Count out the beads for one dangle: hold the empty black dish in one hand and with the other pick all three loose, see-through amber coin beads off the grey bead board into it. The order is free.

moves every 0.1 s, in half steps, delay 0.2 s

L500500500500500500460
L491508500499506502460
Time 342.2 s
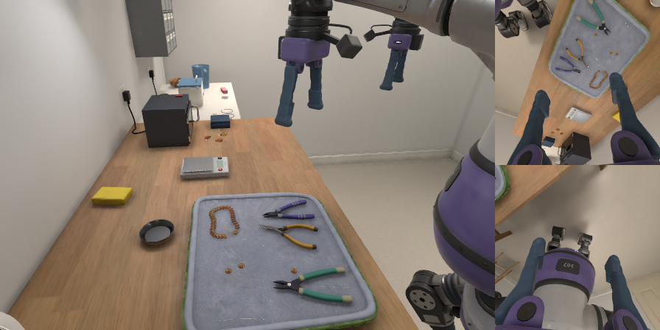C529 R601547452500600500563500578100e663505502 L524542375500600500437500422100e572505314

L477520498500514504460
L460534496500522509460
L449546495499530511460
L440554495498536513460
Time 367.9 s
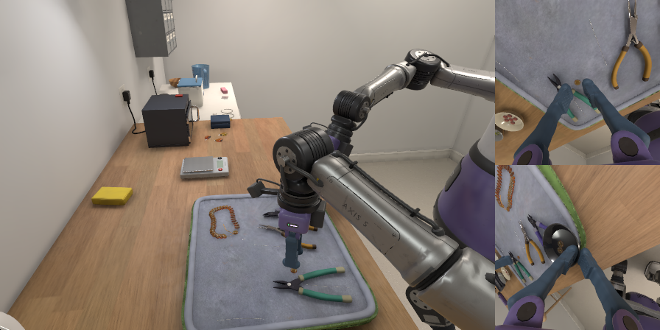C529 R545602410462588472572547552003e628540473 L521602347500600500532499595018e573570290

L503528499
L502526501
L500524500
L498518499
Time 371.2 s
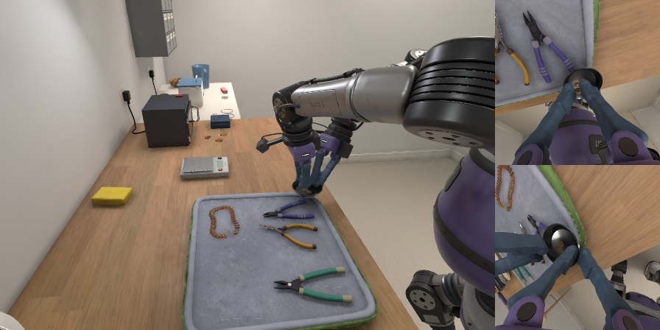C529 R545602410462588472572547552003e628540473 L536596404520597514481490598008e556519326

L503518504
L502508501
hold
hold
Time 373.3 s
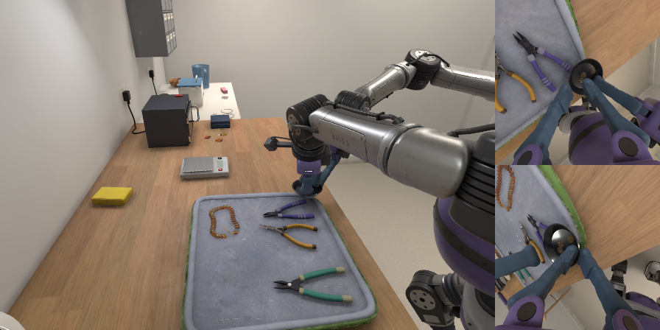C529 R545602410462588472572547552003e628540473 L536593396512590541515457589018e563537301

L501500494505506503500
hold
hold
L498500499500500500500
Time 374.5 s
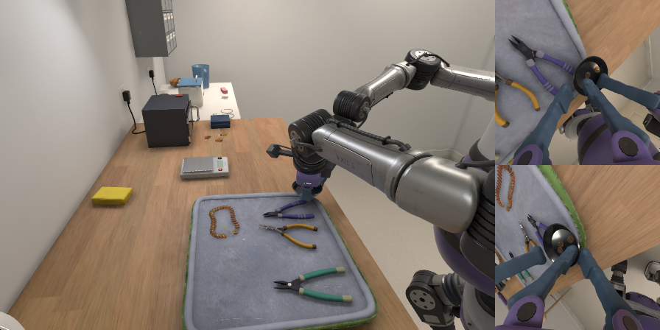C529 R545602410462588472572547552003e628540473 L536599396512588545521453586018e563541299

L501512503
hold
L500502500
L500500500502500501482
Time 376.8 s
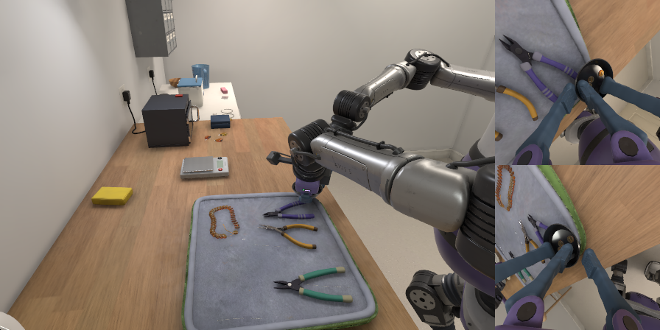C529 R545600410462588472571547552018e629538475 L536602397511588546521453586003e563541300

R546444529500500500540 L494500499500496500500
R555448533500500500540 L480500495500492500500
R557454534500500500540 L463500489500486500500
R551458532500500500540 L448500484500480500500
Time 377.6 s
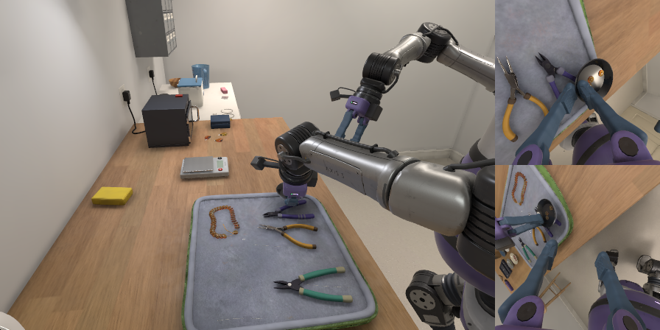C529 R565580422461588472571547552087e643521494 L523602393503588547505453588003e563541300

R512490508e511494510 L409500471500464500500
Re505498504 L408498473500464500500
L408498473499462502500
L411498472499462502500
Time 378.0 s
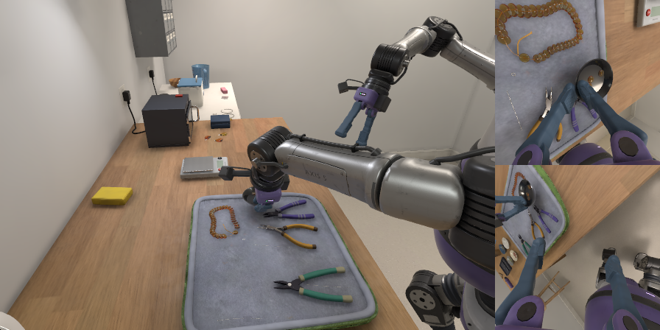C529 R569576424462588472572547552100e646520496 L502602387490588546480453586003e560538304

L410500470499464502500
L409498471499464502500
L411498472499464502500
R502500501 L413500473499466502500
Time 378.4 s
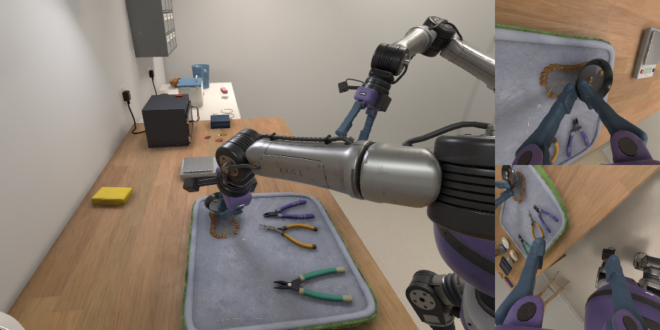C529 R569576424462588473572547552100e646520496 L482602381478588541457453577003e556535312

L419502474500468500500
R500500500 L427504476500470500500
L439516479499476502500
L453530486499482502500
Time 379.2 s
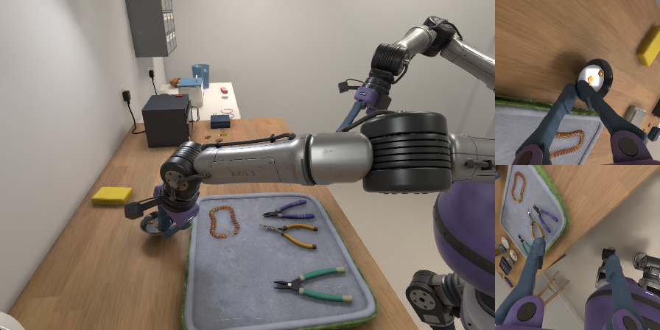C529 R569576424462588473572547552100e646519496 L454609372464589529431454556003e547539330

L500514500
hold
L501504498498500499500
hold
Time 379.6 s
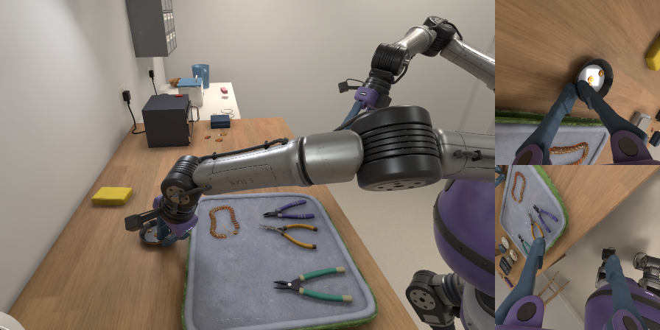C529 R569576424462588473572547552100e646519496 L454613372463588530432453555003e547539332

hold
L501500498500500500512
L504496497
L507478495
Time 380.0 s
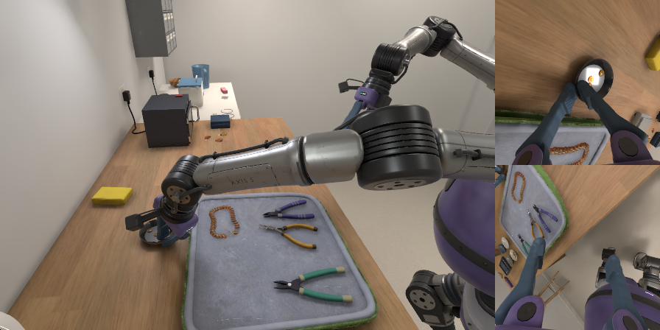C529 R569576424462588473572547552100e646519496 L454613372463588529432453556003e547539332

L514458489501500498540
L520440477500500500540
L527434468500500500540
L528438465500500500540e531460455
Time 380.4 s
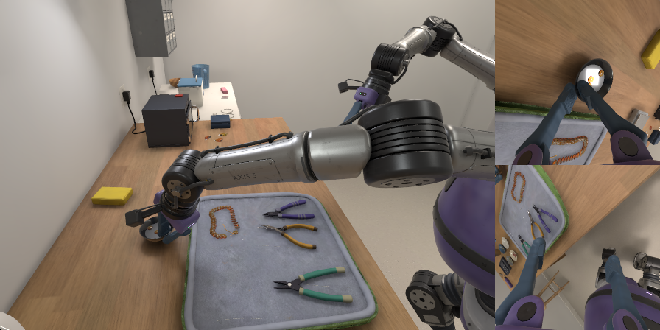C529 R569576424462588473572547552100e646520496 L456606370463588529431453555015e550533327

L526444464499500497540
L523452467499500497540
L518462471500500500540
L514474480500500500535
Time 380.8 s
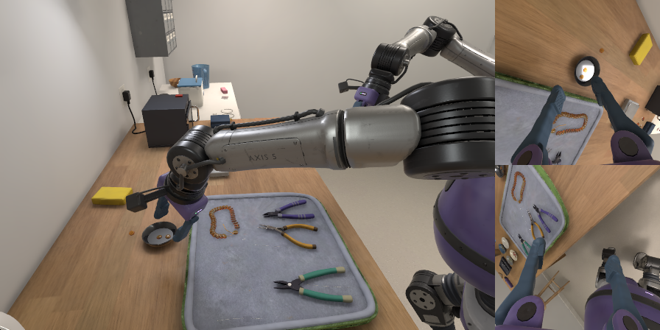C529 R569576424462588473572547552100e646519496 L462593362463588529431453555054e556526317

L509480486
L504490493
hold
hold
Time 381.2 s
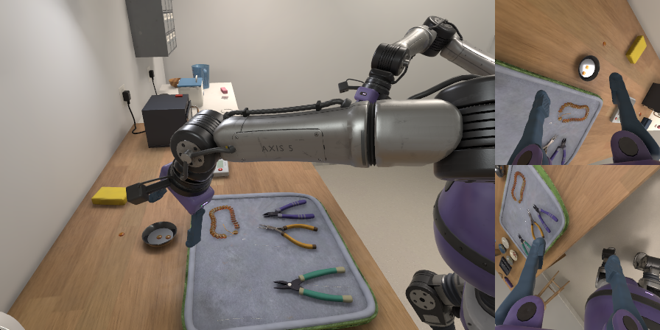C529 R569576424462588473572547552100e646519496 L465587358463588529431453555100e559525313

L500500500
hold
R500498500
Re502506501 L500498500e501502503
Re504510502 Le501508503
Re504512500 Le502512501
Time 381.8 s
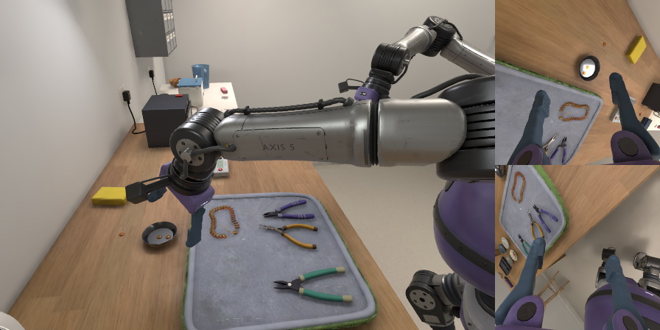C529 R569576424462588473572547552100e646520496 L465587358463588529431453555100e559525313

Re505514498 Le504514502
Re505518498 Le503518504
Re505520498 Le503520504
Re505522498 Le503522504
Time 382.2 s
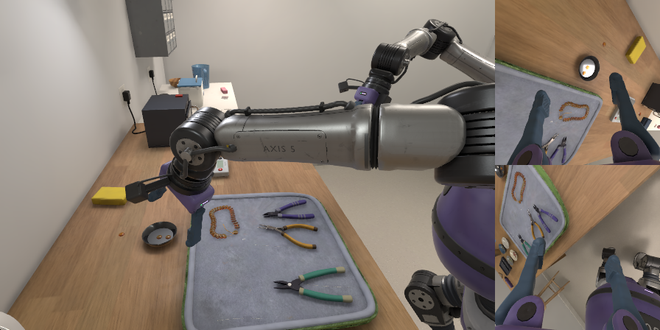C529 R569576424462588473572547552100e647523495 L465587357463588529431453555100e560529314

R500498500e506524496 Le503524504
Re506524496 Le504526506
Re505526494 Le504526506
Re505526494 Le503528508
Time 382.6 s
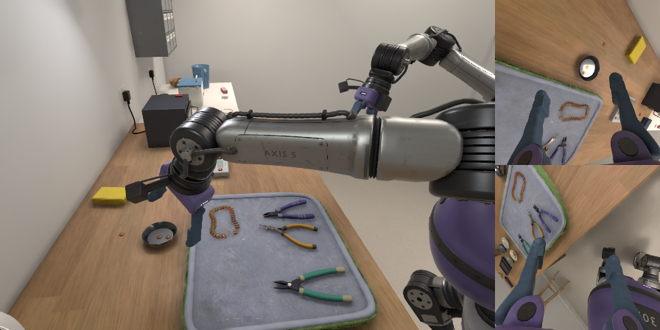C529 R569576424462588473572547552100e648529495 L465587358463588529431453555100e561534315

Re505526494 Le503528508
Re505528494 Le503528508
Re504528493 Le502528510
Re504526491 Le501528512
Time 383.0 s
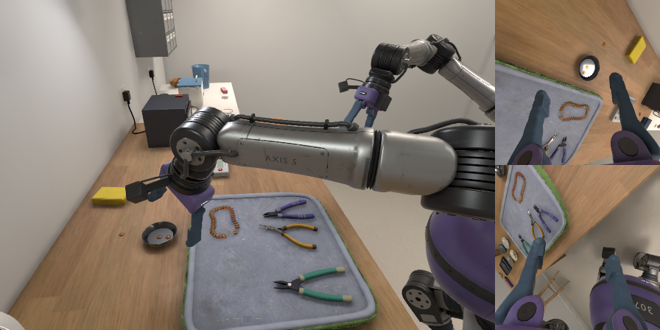C529 R569576424462588473572547552100e649535493 L465587358463588529431453555100e561540316

Re504526491 Le501528512
Re504528491 Le501528512
Re504526491 Le500526513
Re504522493 Le501524512
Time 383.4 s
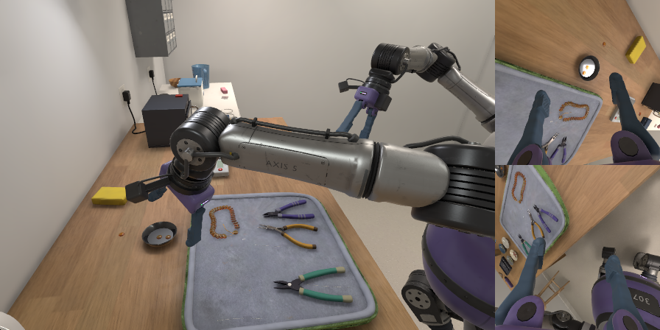C529 R569576424462588473572547552100e650541491 L465587358463588529431453555100e561546319

R500502500e503518495 Le500520509
Re503514495 L500502500e500514509
Le499512506
hold
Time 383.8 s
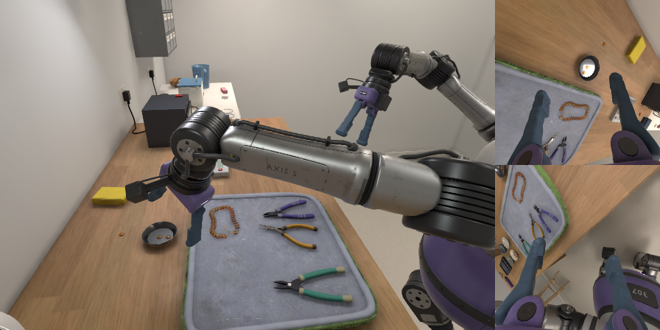C529 R569576424462588473572547552100e650545489 L465587358463588529431453555100e562551321

L500502500
hold
hold
hold
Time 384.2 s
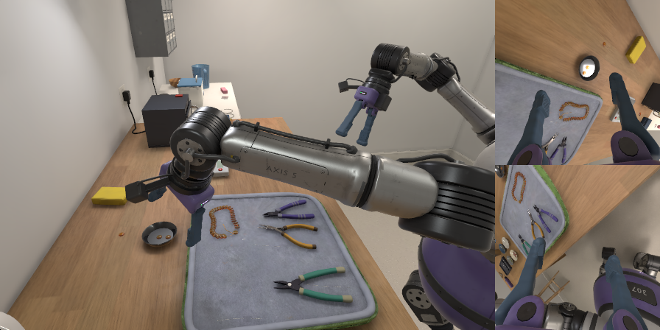C529 R569576424462588473572547552100e650545489 L465587358463588529431453556100e561552321

hold
L492516507500504500460
L485532517500510500460
L480544523500514500460
L478548527500514500460
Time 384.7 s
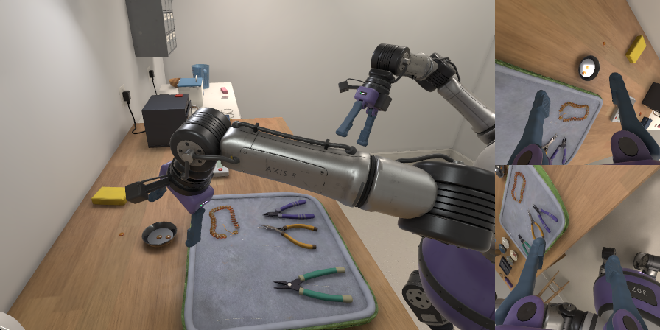C529 R569576424462588473572547552100e650545489 L464589359464588530433453557100e560553323

L479544525500514500460
L481538522502512501460
L486528515502508501470
L490518511500506500500
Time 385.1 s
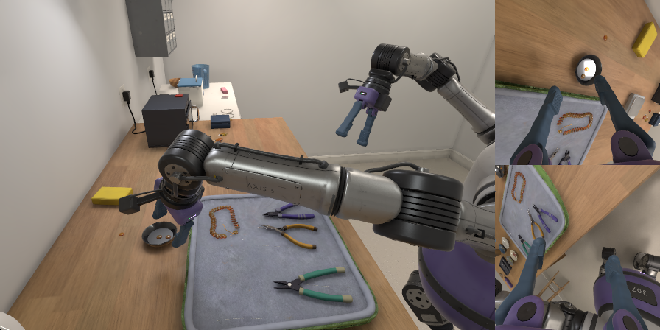C529 R569576424462588473572547552100e650545489 L459599364468589534439454564036e554559328

L495510506
L497508505500502500500
L499504502
hold
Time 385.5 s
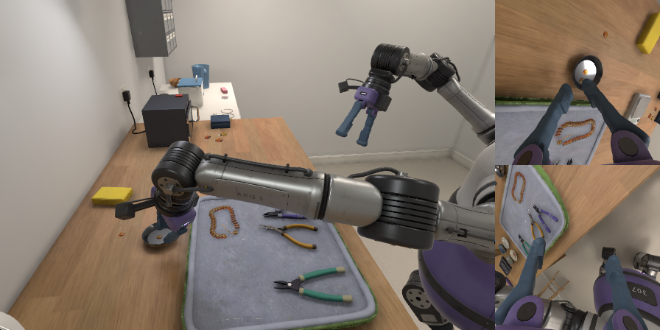C529 R569576424462588473572547552100e650545489 L457603366469588535441453566018e552562331

hold
L496516503
L495532506
L495538506
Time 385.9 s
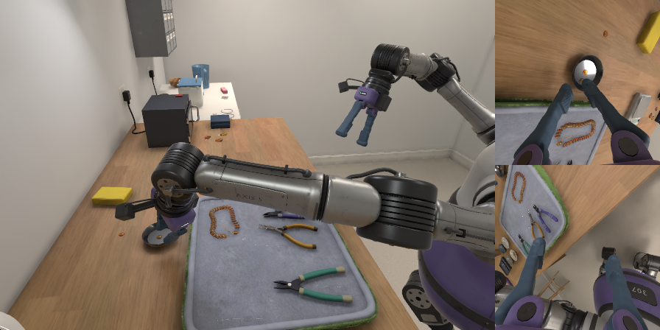C529 R569576424462588473572547552100e650545489 L457604367469588535442453566018e552562331

L495536506
L495528506
L496520505
L496510503
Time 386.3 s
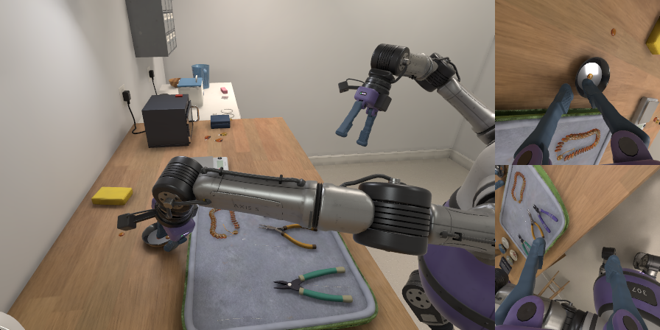C529 R569576424462588473572547552100e650546489 L456612368469588535442453567018e551565331

L496510503500500500483
hold
hold
hold
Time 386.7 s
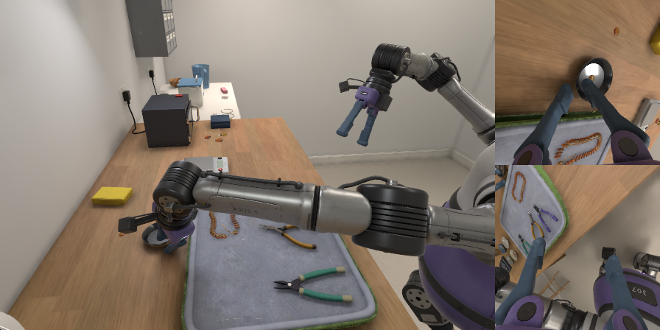C529 R569576424462588473572547552100e650545489 L456612368469588535442453566018e551565331

hold
L501504498
hold
hold
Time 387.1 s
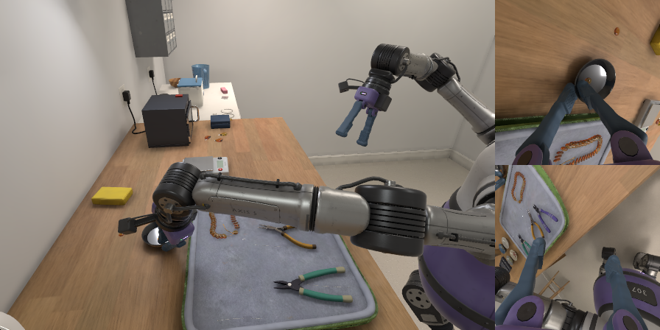C529 R569576424462588473572547552100e650546489 L455613369469588535442453566003e550566331

L501494498
L501478498
L505458503500502500500
R500500500 L516440508499506502500
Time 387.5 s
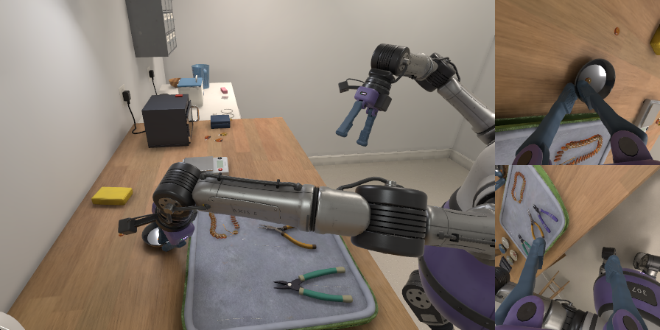C529 R569576424462588473572547552100e650546489 L455612368469588535442453566003e551565332

L538446514500514500500e525466481
L568470524500522500500e535464450
L589490532500530500500e542474432
L599498535501534498500e537488433
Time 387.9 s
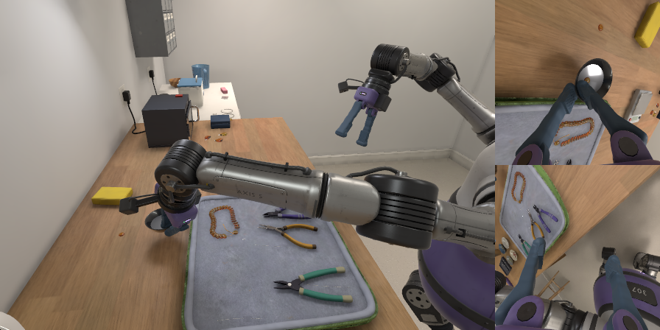C529 R569576424462588473572547552100e650546489 L462602371471588537447453571003e556558326

L601500536501534498500e531496442
L599502535501534498500e529502450
R494506495499500502460 L599502535501534498500e523506458
R479514488500498500460 L600502537501536498500
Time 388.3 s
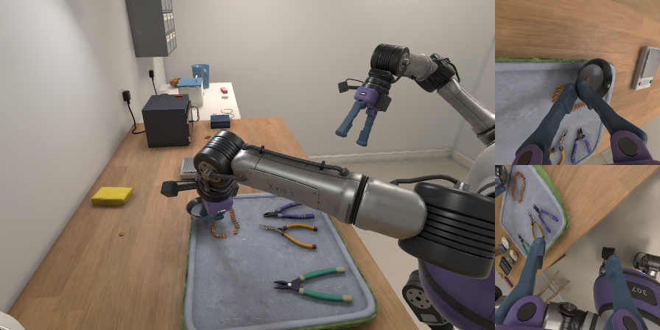C529 R569576424462588473572547552100e650546489 L483601379481588543467453582003e563557313

R466524479500500500460 L599502535499536497500
R455532474500500500460 L599504535499534497500
R450536469500500500460 L595502533501534498500
R450536469499500502471 L587500531501532498500
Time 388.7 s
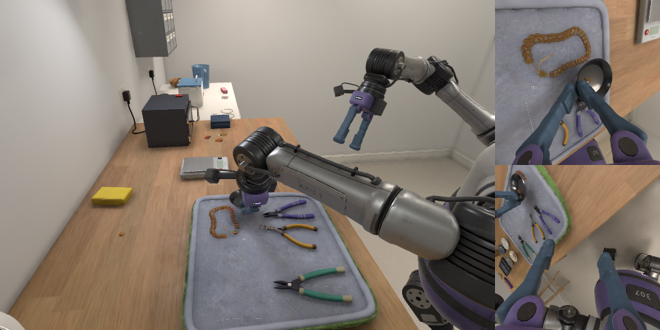C529 R563580421462588472571547552053e645549483 L506601386494588546489453588003e567559305

R454534471 L580500528501528498500e507502490
R462530477 L570500525500524500500e507498495
R469522481 L559502520500520500500e504498497
R476516486 L549502517501518498500
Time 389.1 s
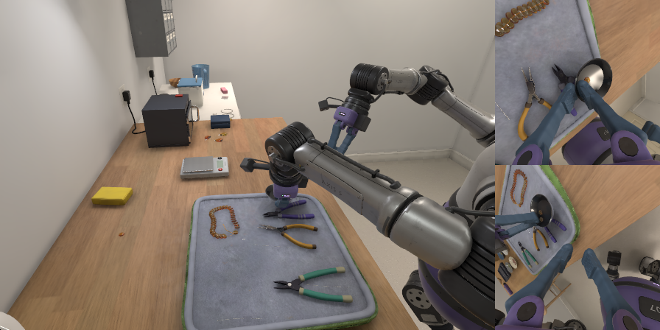C529 R553588414462588472571547552017e637555474 L525601393504588547509453588003e569560302

R483512489 L540500515501514498500
R490508493 L529500510500510500500
R495502497 L517500506500506500500
L508500502
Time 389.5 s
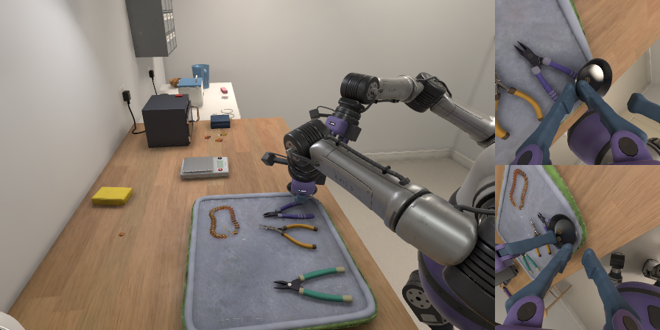C529 R548592411462588472571547552017e635557470 L535602397510588546520453586003e569560302

hold
hold
R500500500
R496510498498500499500
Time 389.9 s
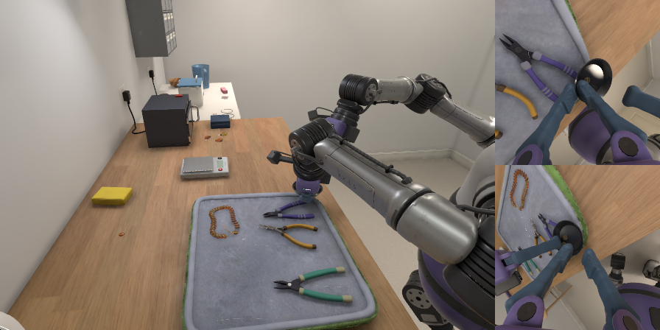C529 R547592411462588472571547552017e635557469 L537602397511588546521453586003e569560302

R494526495
R492538494497500501500
R492538494496500500500
R494534495
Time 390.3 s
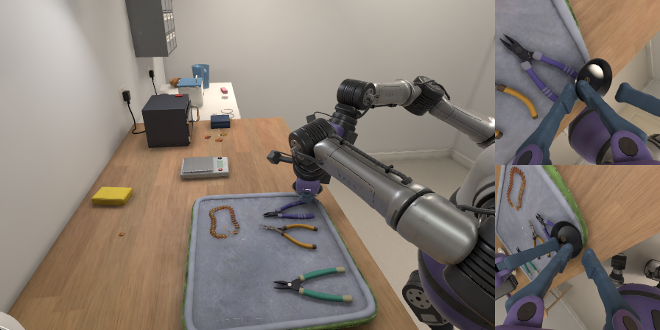C529 R546597410462588471571548551017e634560470 L537602397511588546521453586003e569560302

R495526493499500502500
R497516496
hold
hold
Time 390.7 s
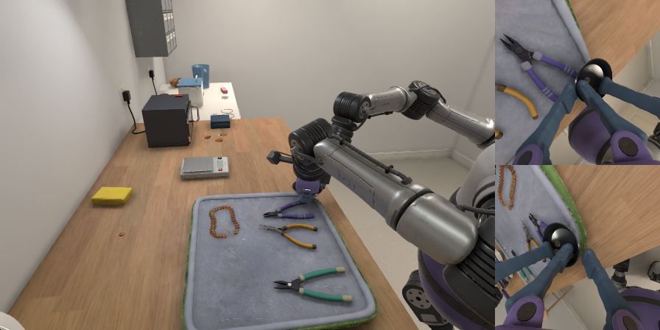C529 R545603409461587469571549551017e632563471 L537602397511588546521453586003e569560302

R500500500500500500482
hold
hold
hold
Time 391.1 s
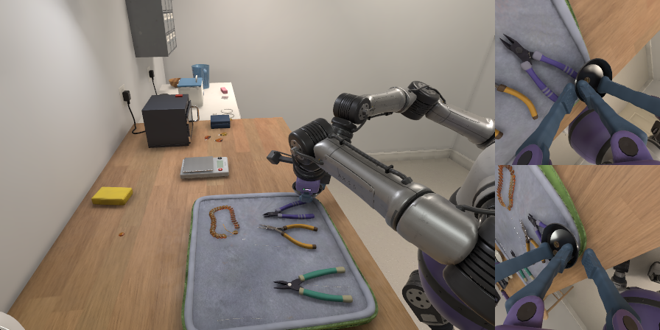C529 R545603409461587469571549551011e632563471 L537602397511588546521453586003e569560302

hold
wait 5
L498500499500500500512
hold
hold
